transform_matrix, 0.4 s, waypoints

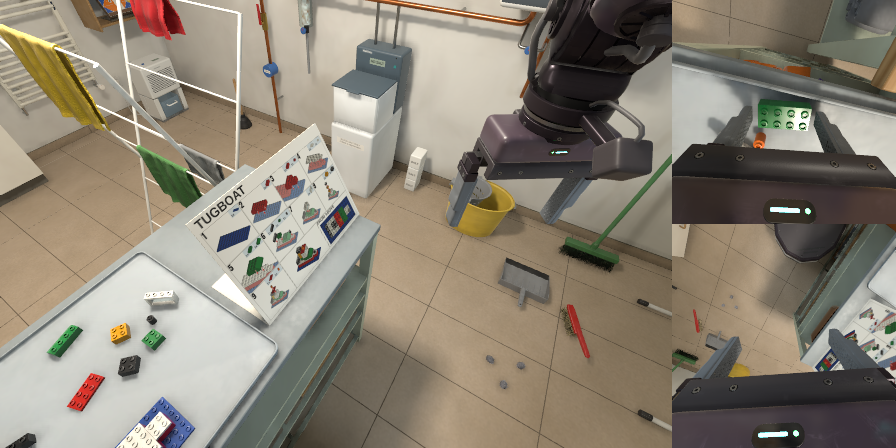R 387 -216 424, 0 0 -100, 0 100 0, 110. L 16 564 30, 0 0 -100, 44 90 0, 77. Base. Camera 131 -1 702, 66 -3 -75, -4 -100 0
right matrix: -1.000 0.000 -0.002 0.387 0.000 1.000 -0.001 -0.216 0.002 -0.001 -1.000 0.424; gripper: 0.110
left matrix: -0.900 0.436 -0.001 0.016 0.436 0.900 -0.004 0.564 -0.001 -0.004 -1.000 0.030; gripper: 0.077
base: 0.000 0.000 0.000

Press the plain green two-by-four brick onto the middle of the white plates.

right matrix: -1.000 0.000 -0.001 0.387 0.000 1.000 0.000 -0.217 0.001 0.000 -1.000 0.424
left matrix: -0.900 0.436 0.000 0.016 0.436 0.900 -0.002 0.564 0.000 -0.002 -1.000 0.025
